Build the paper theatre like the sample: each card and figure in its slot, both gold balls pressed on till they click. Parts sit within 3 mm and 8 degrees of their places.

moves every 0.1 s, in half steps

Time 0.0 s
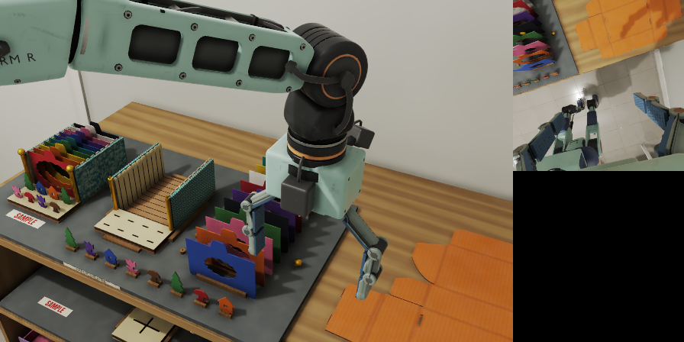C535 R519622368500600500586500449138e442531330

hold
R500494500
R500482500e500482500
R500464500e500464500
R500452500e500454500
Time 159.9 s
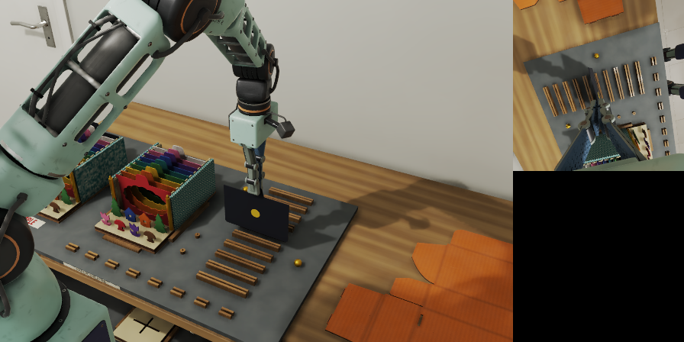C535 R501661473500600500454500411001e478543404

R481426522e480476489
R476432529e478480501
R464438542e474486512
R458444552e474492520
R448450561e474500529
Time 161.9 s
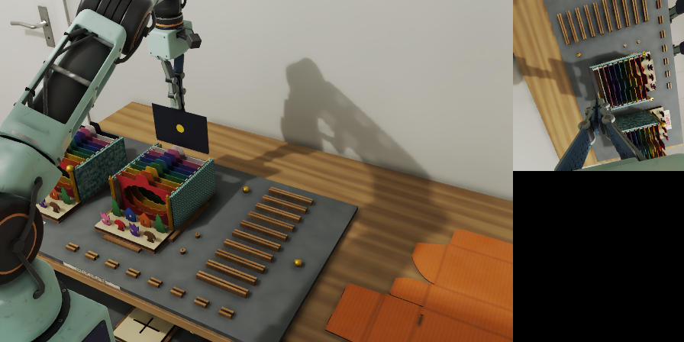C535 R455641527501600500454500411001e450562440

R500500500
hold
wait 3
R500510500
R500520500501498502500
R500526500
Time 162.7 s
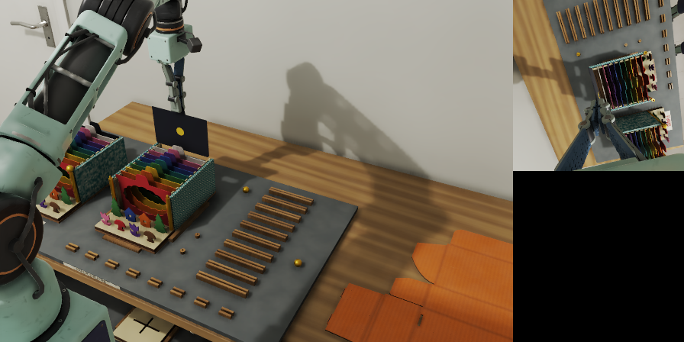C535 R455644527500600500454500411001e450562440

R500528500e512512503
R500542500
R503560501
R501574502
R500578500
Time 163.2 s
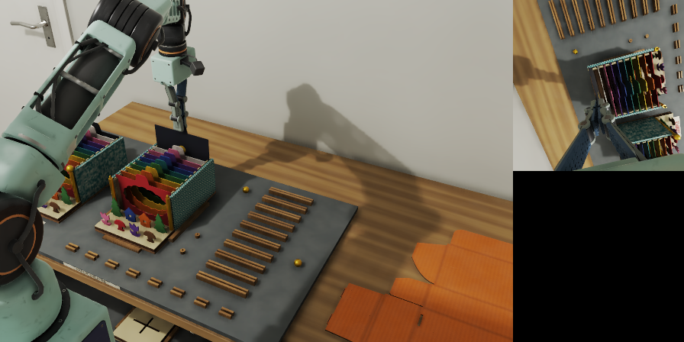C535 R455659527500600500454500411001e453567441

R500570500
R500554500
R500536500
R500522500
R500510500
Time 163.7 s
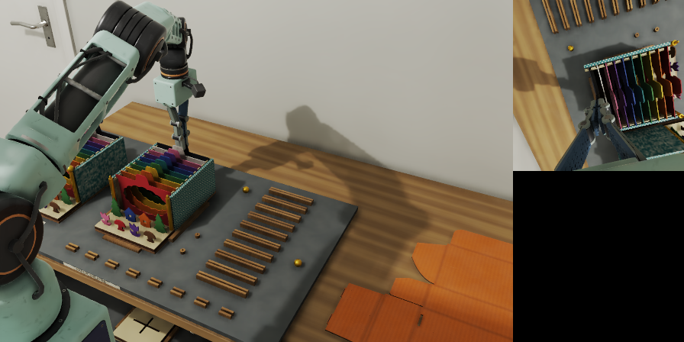C535 R455670527500600500454500411001e453572443

hold
hold
R502500504
R502500505500500500510
R502500505500500500506
hold
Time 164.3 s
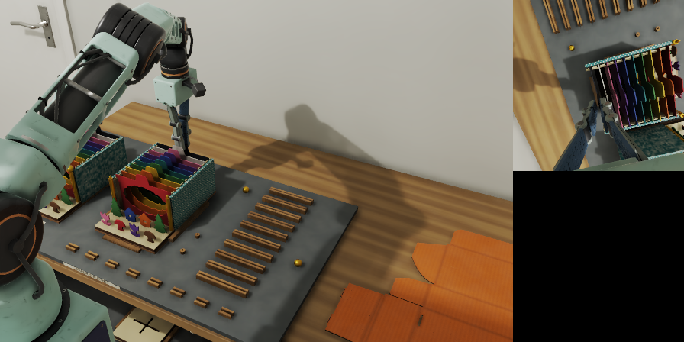C535 R455670528500600500454500411010e453574444

hold
hold
hold
R500482500
R502464499
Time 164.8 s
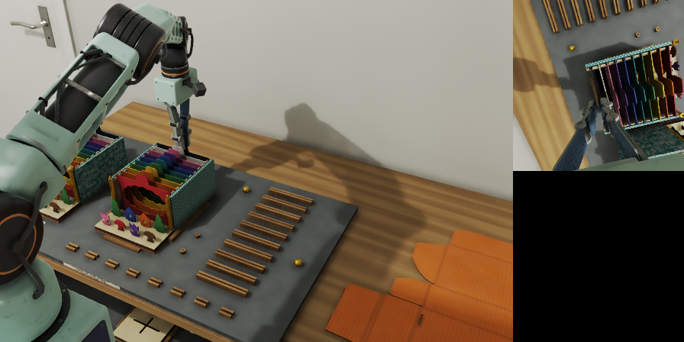C535 R455669528500600500454500411012e453573444

R505450498500494500500
R512454497500488500518
R521470497500478500500e516494491
R527484497500468500500
R530496493500466500500
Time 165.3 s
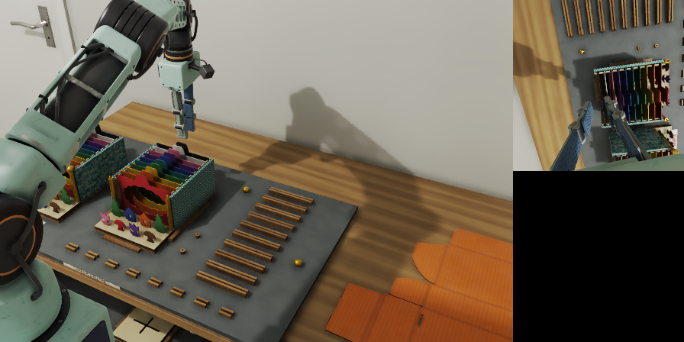C535 R459659527500600500466500406028e455570442

R531500495500466500500
R531504495499464498500
R531508495499466498500
R530510493500466500500
R530508493500466500500
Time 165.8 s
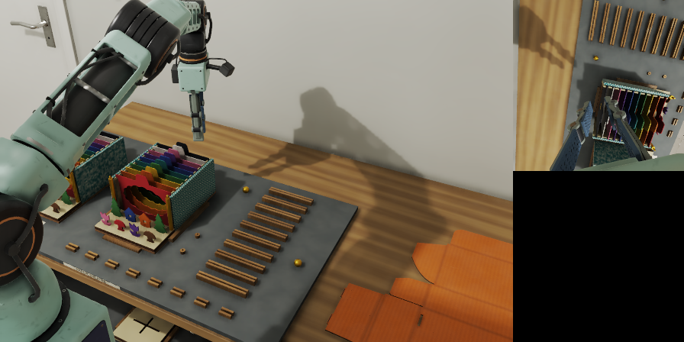C535 R468660526500600500501500400030e459571440

R532508492500466500500
R531510495500466500500
R531510495500464500500
R531510495501464497500
R530510493501466497500
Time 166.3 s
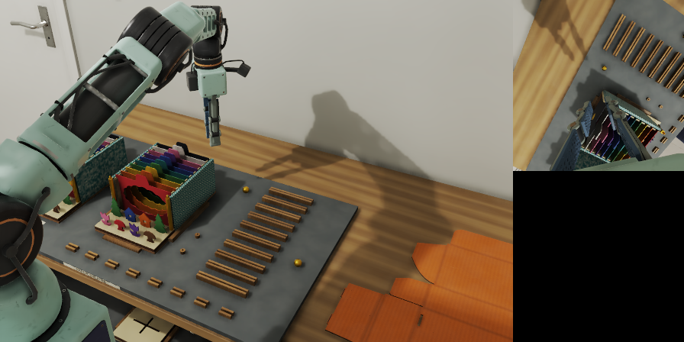C535 R476663524501600500534500406030e464574439

R530510493500466500500
R532510494500466500500
R532510494500466500500e519516494
R530514493500466500500e520520495
R532518494499466498500e517522494
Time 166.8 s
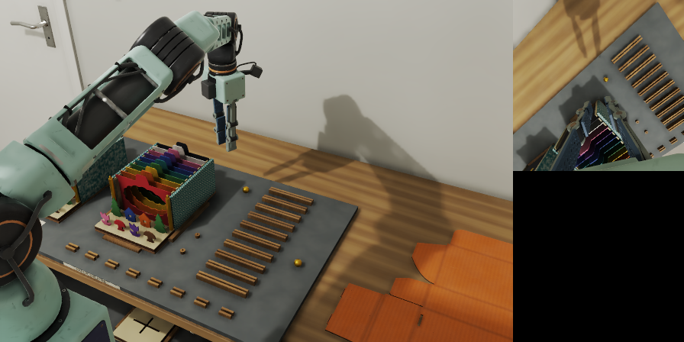C535 R484666522500600501562500421030e469577437

R531522495499464498500e514522496
R530528493500464500500e514520496
R531538495502466499500e514524498
R531550495502468499500
R524566496500474500500
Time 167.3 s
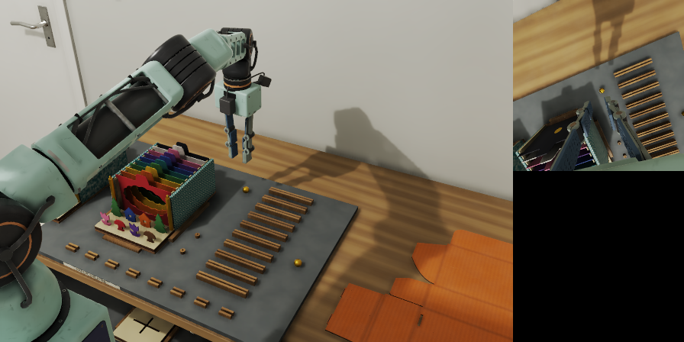C535 R493675521501600501584500445030e472584437

R518576496499480498500
R508566499499488498500
R503542501
R502520499
hold
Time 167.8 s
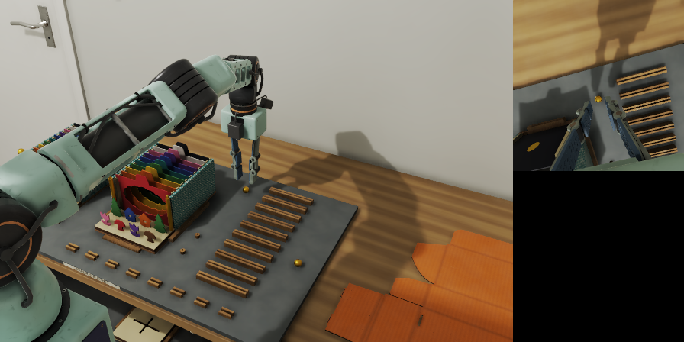C535 R495689520501600501589500454030e472594438

hold
hold
hold
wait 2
R498518501
R498534501
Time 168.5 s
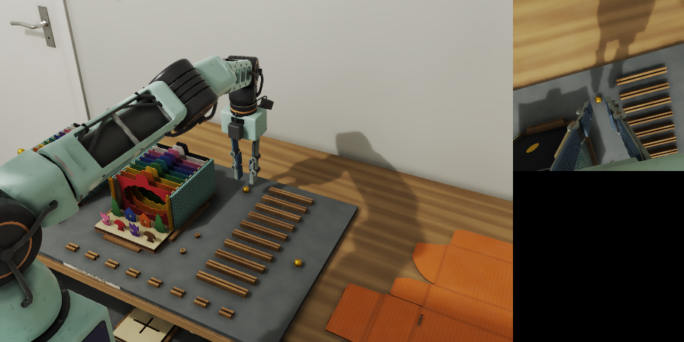C535 R495690520501600501589499454030e472595438

R498540501
R501536502
R500526500
R500514500
R500506500
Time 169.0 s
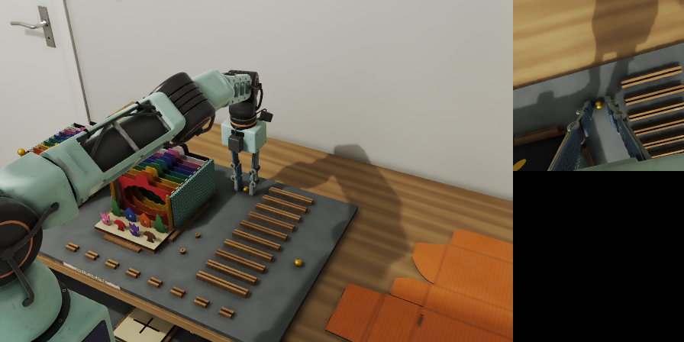C535 R495698520501600501589499454030e471600440

hold
hold
R500500500501500502470
hold
R500500500500500500500
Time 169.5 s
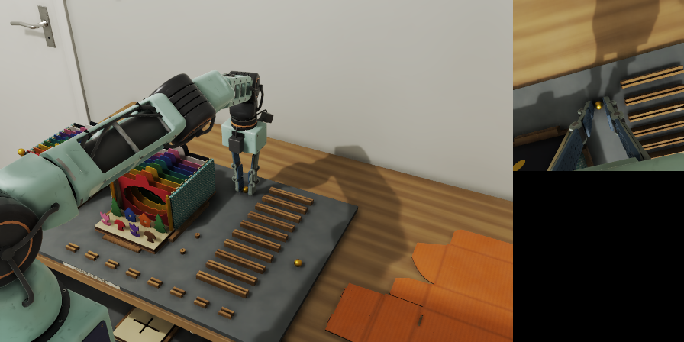C535 R495698520500600501589500454019e471601439

hold
hold
hold
hold
hold
R500482500
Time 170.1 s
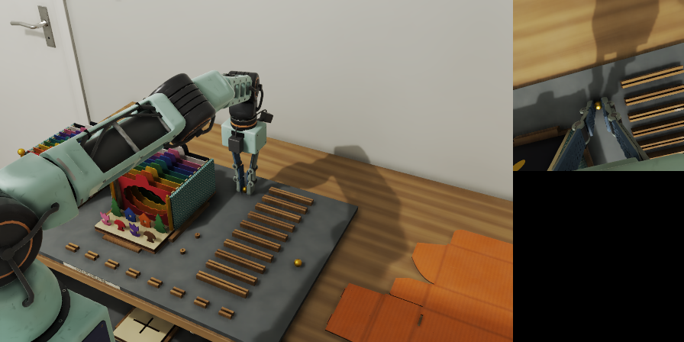C535 R495698520501600501589500454016e471601440

R497460499
R492438497
R487426495e512440483
R479422492e513438481
R469428490
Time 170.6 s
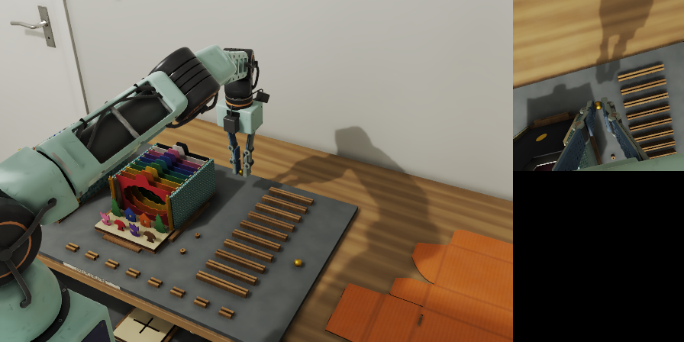C535 R492682519501600501589500454016e474587436

R459438488
R450444485
R441452481
R431458478
R419466477
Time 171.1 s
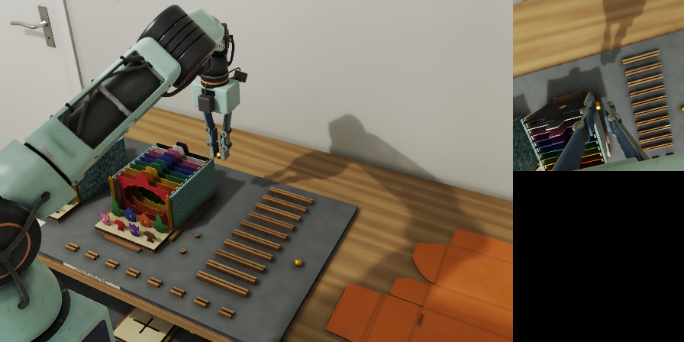C535 R478668515501600502589500454016e473569431

R414474475
R410480475e482458489
R406486472e481464491
R404492471e476466495
R401496470
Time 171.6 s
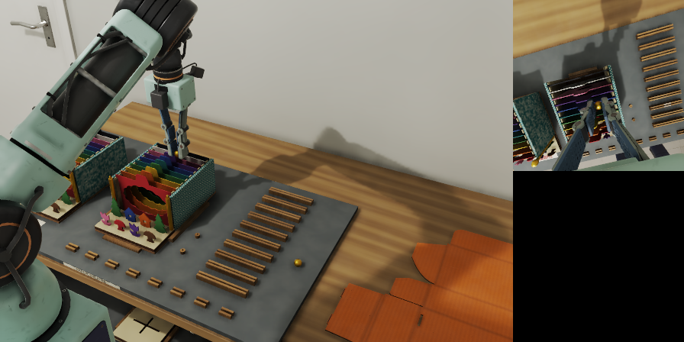C535 R453663508501600501589500454016e467557428

R397496472
R400496473
R402496472
R404500471e466484507
R417510476
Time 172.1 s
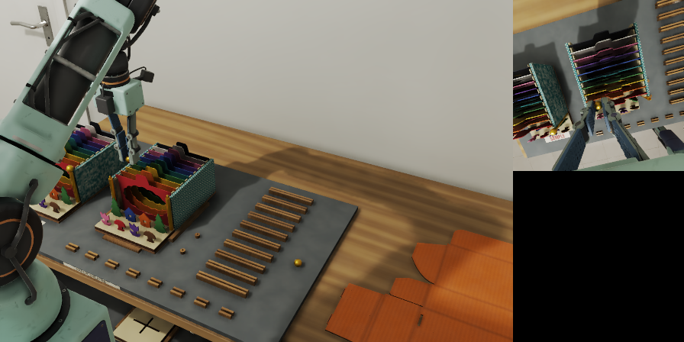C535 R426662500501600501589500454016e456549429

R437520482
R463526490
R485528496
R497518499
R500506500
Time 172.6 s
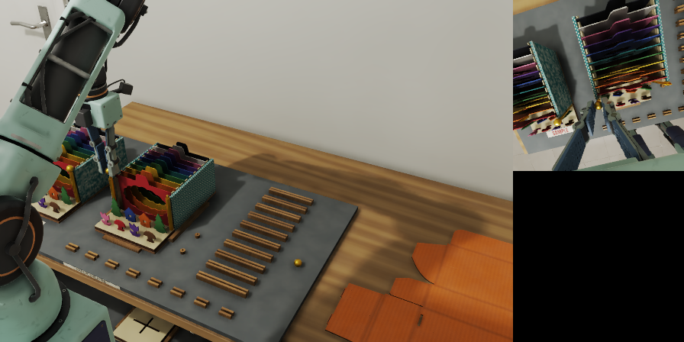C535 R416668498500600501589500454016e452551432

hold
R500500500
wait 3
R500502500
R500506500
R500510500
R500512500
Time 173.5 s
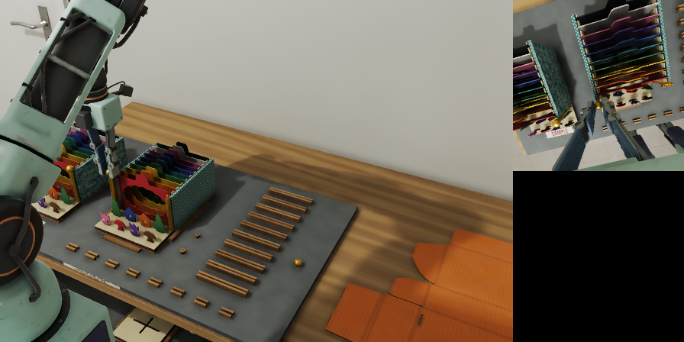C535 R416669497501600501589500454016e452551432

R498512501
R498512501
R500508500
hold
hold
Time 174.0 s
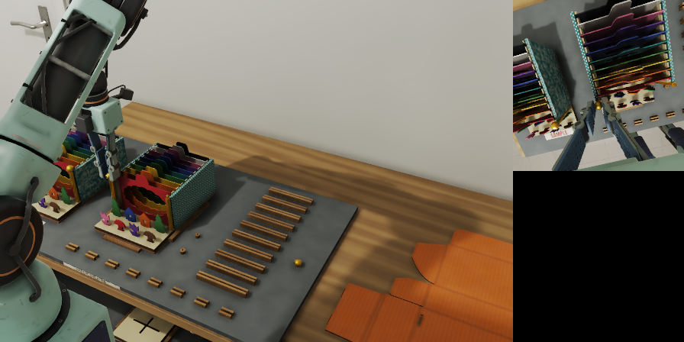C535 R416671498501600501589500454016e452552433

R500502500498498501510
hold
R500502500500500500500
hold
hold
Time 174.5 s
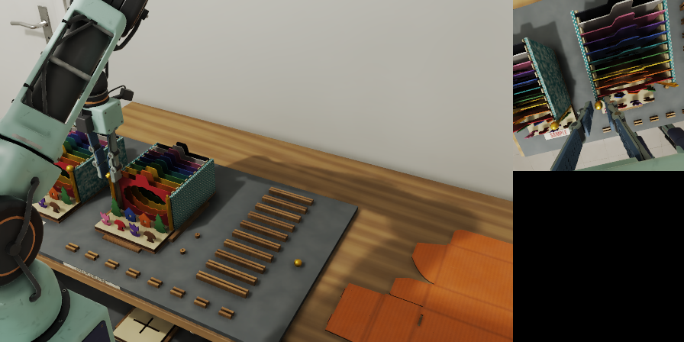C535 R416671498500600501589500454027e452552433

hold
R500488500
R500476500498500501500
R500474500
R500480500
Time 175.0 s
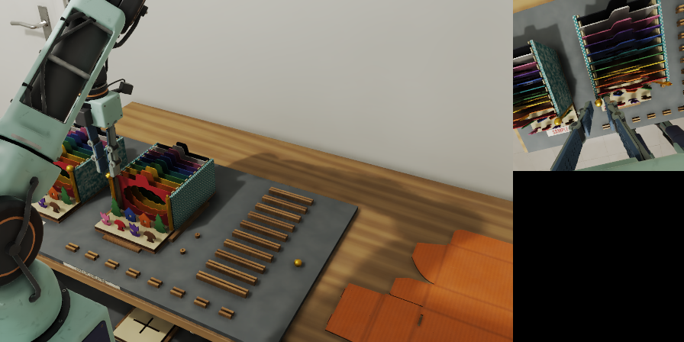C535 R416667498500600500589500454027e452551432

hold
R500496500
hold
R500500500500500500473
hold
hold
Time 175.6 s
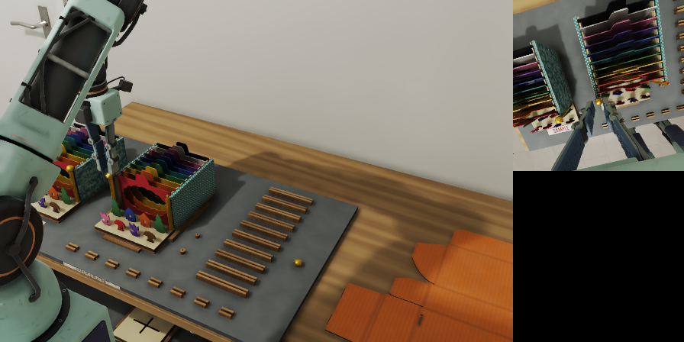C535 R416666498500600500589500454014e452550432

hold
hold
hold
R500504500
R500510500
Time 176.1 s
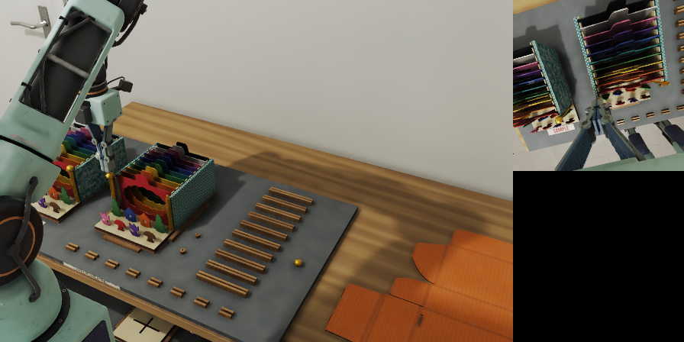C535 R416666498500600500589500454000e452550432

R500512500
R500512500e509510505
R500508500e508510503
Re503504501
hold
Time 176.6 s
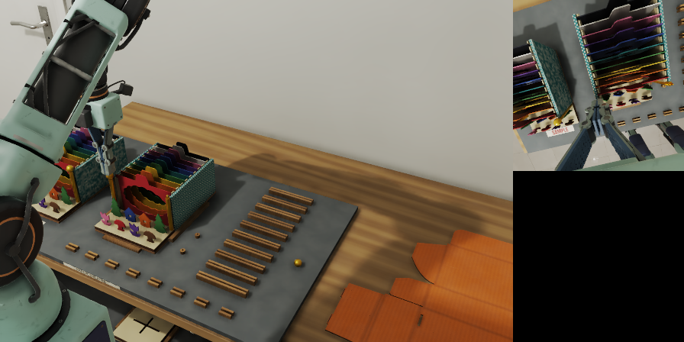C535 R416668498500600500589500454000e453552433

hold
R502514499
R502522499
R502530499
R502536499
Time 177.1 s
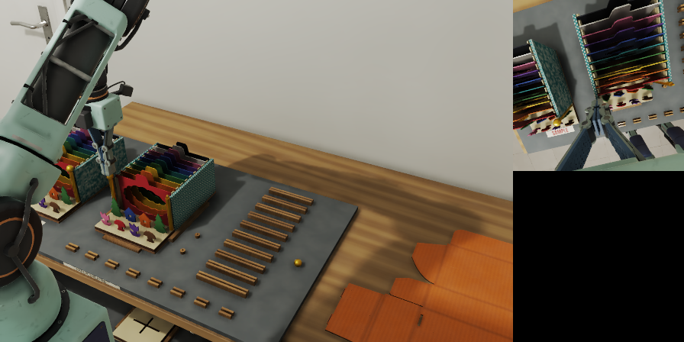C535 R416669498500600501589501454000e453552433

hold
hold
R502514499
R502494499
R504468498498500501500
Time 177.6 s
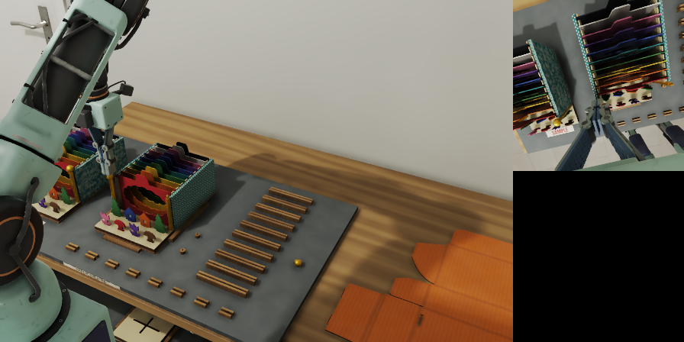C535 R416668498500600500589500454000e453551432

R511446495500500500530
R531450486
R556476477e533478466
R580498468e546486462
R596510461e551490457
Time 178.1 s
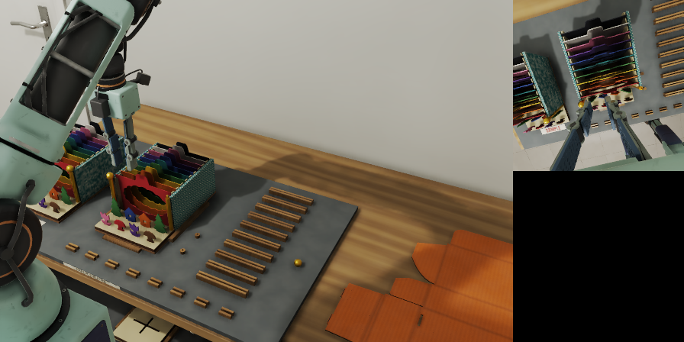C535 R430660492500600500589500454030e459545424

R600516459e551494457
R600518459
R600520459
R601520461
R603520460e545506460
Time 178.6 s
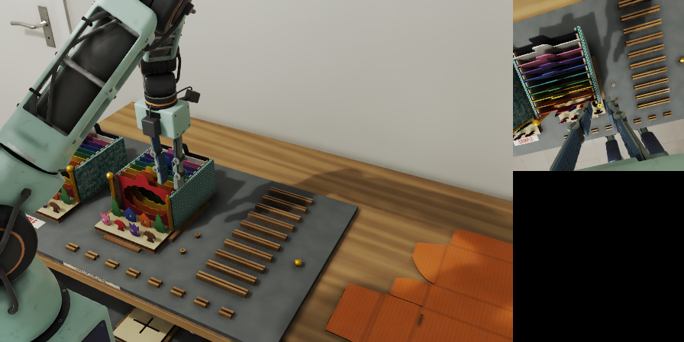C535 R457665481499600501589501454030e471543412

R600518459e545510460
R601520457e543510459
R602520458e539512460
R600518459e537516461
R600518459e537518461
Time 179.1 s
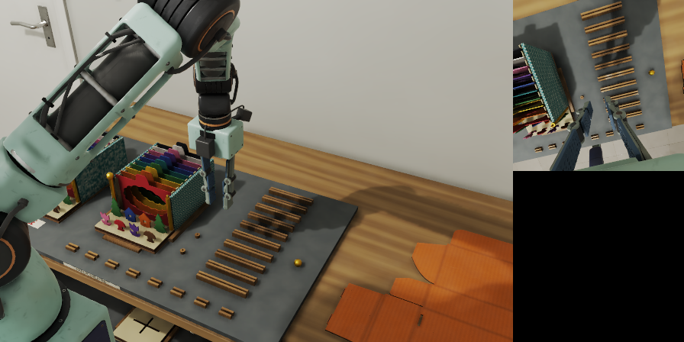C535 R485670469499600500589501454030e483547400

R600518459e536520464
R602520458e536524464
R603520460e535526465
R602520458e534530467
R596524461e533534472
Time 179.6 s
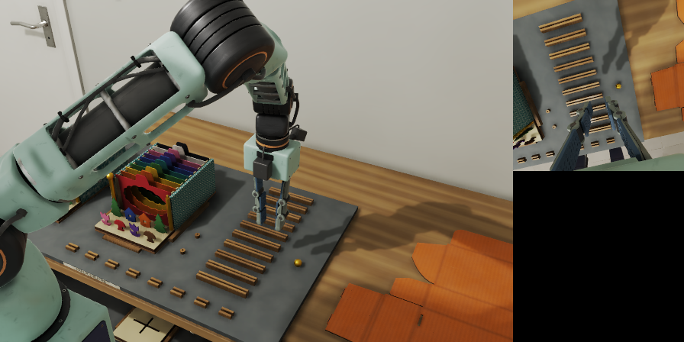C535 R512675458499600500589501454030e493553390

R587530465
R565542475
R541550484
R517548494
R504538498499500498500
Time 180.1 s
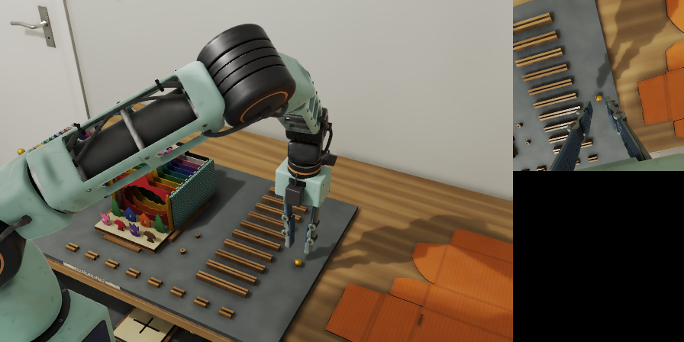C535 R524687453499600500589501454030e500563388

R499524498
hold
R500500500
hold
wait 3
R500516500
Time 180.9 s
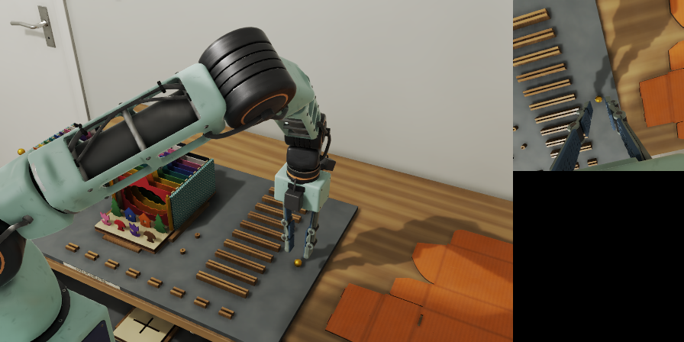C535 R524689453500600500589500454030e500564389

R500534500
R501542502
R501534502e509526505
R500524500
R500514500
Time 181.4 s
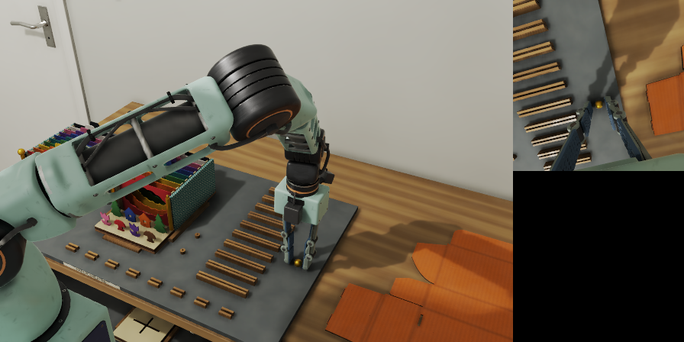C535 R524697453499600500589500454030e502570391

R500506500
hold
hold
R500500500500500500470
hold
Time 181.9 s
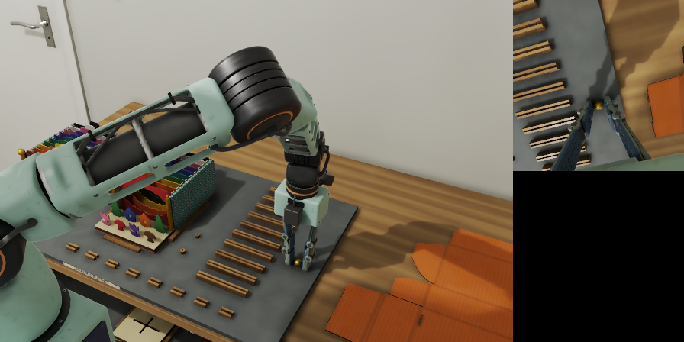C535 R524698453500600500589500454022e502571391

hold
hold
hold
hold
hold
hold
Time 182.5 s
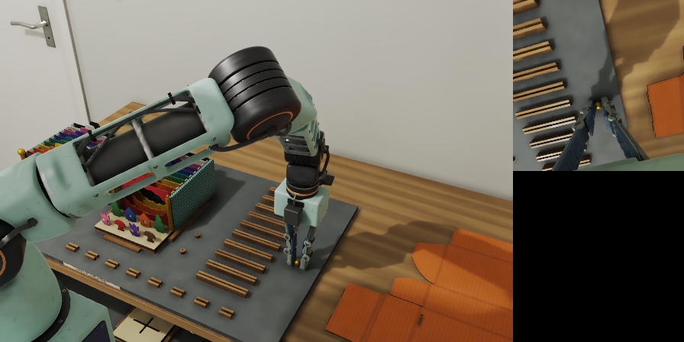C535 R524698453500600500589500454017e502571391

R498482501
R494462501
R478446505
R460442514
R438446523
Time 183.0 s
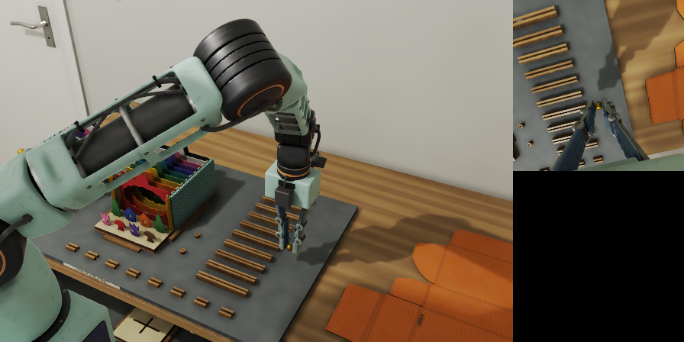C535 R518686455500600500589500454017e498562390

R421456529e472458515
R409462532e471462519
R406466534
R406468534
R404468535
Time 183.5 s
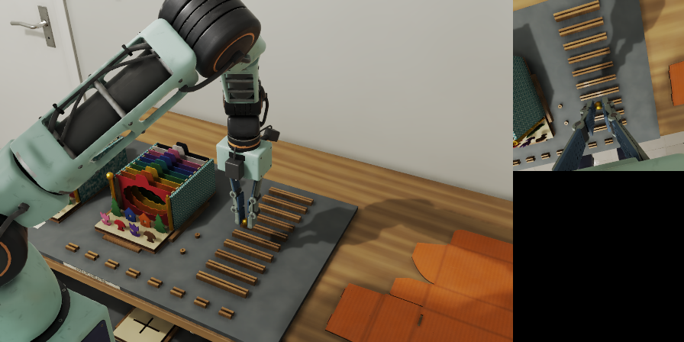C535 R494677464500600500589500454017e489551396

R405468532e464474527
R407470531e466478526
R405470532e464478527
R404468535e461480531
R406468534e460482529
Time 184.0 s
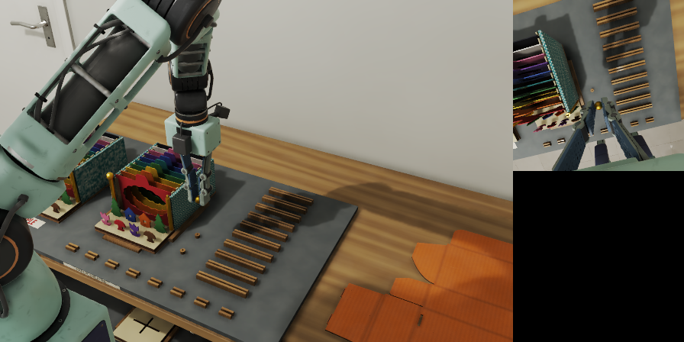C535 R471669472500600500589500454017e479544404

R409470532e462484528
R426482525
R444494521
R468508512
R487518506
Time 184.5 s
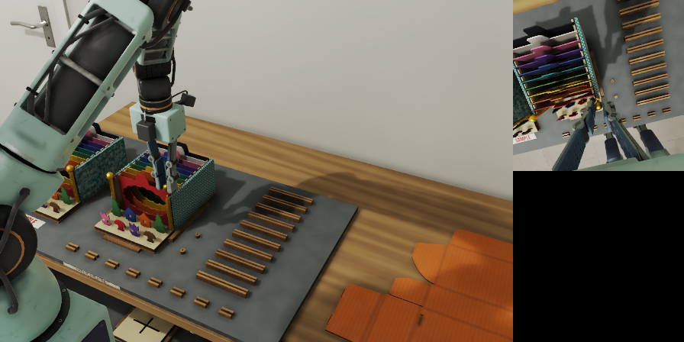C535 R453666479500600499589500454017e471542411

R498516501
hold
hold
hold
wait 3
R500504500
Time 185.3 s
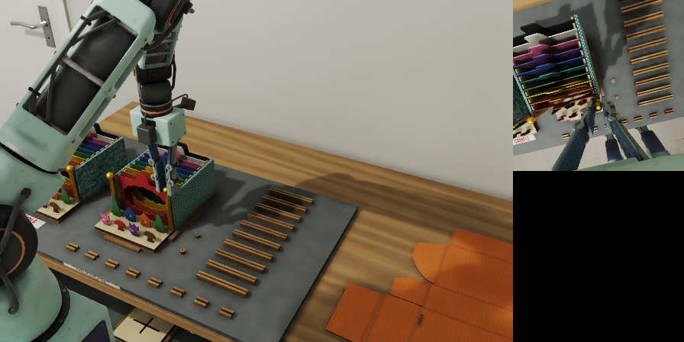C535 R453667479500600500589500454017e471543412

R500508500
R500512500501502502500
R500512500
R500512500500500500500
R500510500
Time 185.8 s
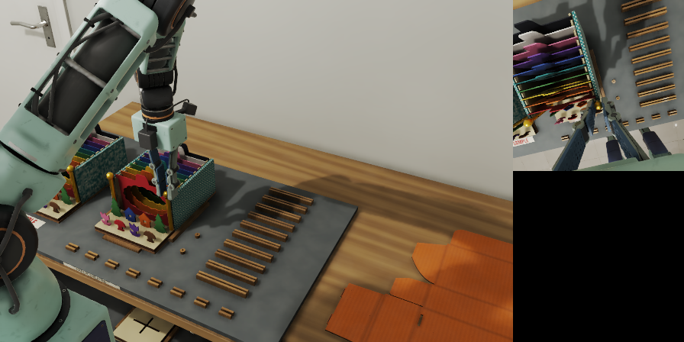C535 R453670479499600500589501454017e472544413

R500508500
hold
hold
R499502498500500500510
hold
hold
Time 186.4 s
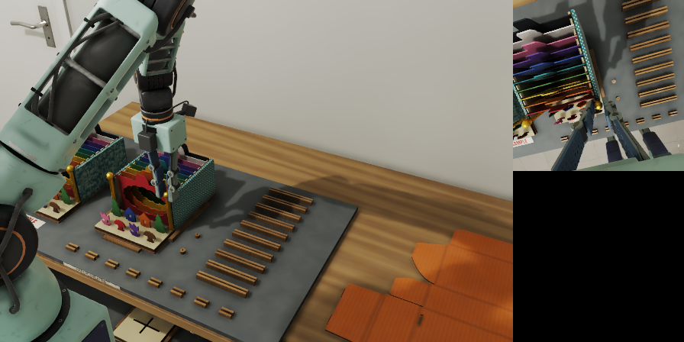C535 R453671478499600500589501454026e471545413

hold
hold
hold
R500488500
R500476500
R500474500
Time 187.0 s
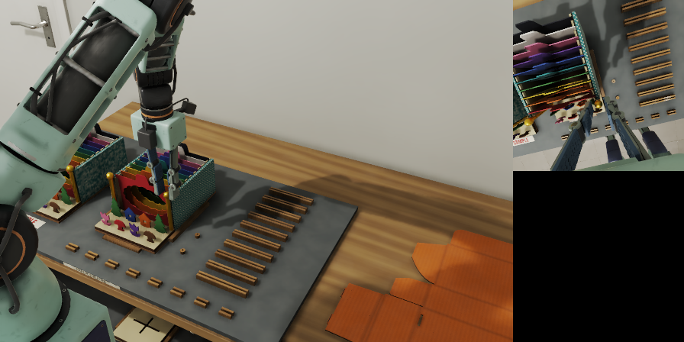C535 R452669478499600500589501454027e471543412

R500480500
hold
R500496500
hold
R500500500500500500473
hold
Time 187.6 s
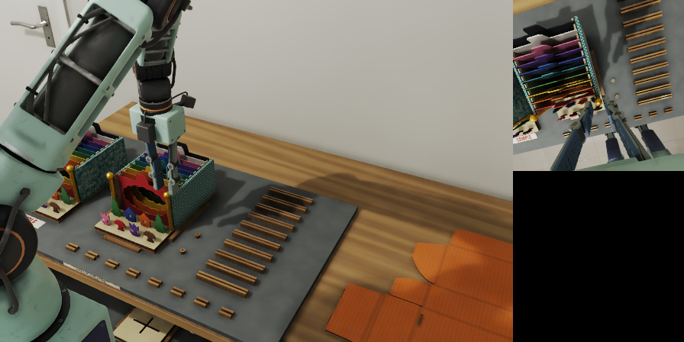C535 R452666478499600500589501454027e470542411

hold
hold
hold
hold
R501504502
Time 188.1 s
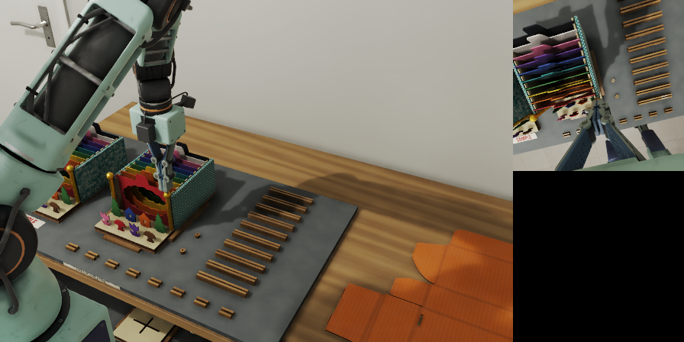C535 R452666478499600500589501454000e470542411

R501510502e508510503
R500512500
R499512498
R500508500
hold
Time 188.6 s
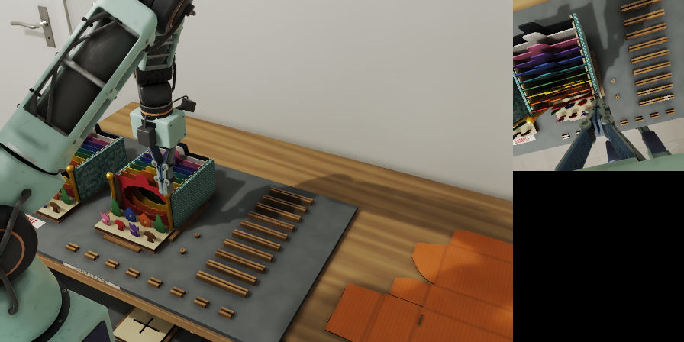C535 R452668478499600500589501454000e472544412

hold
R500512500
R500518500
R500524500
R500528500
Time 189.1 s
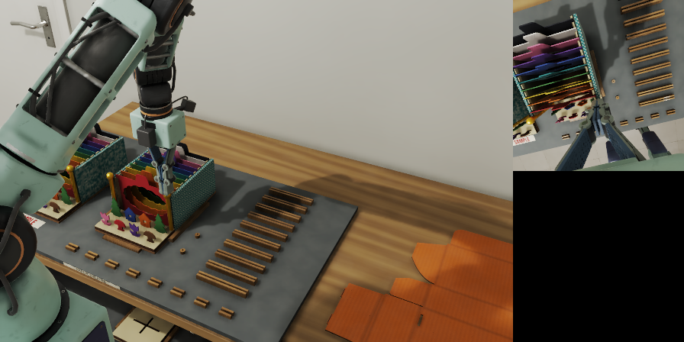C535 R452668479500600500589501454000e471544412

hold
hold
R502510499
R500490500498500501540
R500456500500500500540
